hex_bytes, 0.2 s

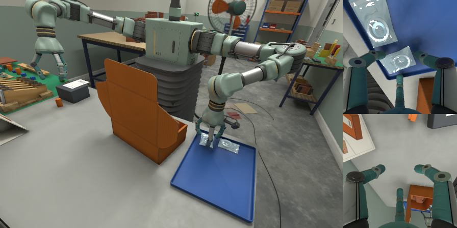R -470 277 662, 7 97 -24, 91 4 42, 73, tips 0 -45 147, 38 22 147, -38 22 147. L 193 449 524, 1 100 0, -21 1 -98, 72, tips 0 44 146, 38 -22 146, -38 -22 146. Base. Camera 476, 4 55 84, 100 -8 0

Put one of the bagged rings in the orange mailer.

8008008008008008007B58008008008008008008008008008017FB8478008008007DD800800800800800800800800800800800800
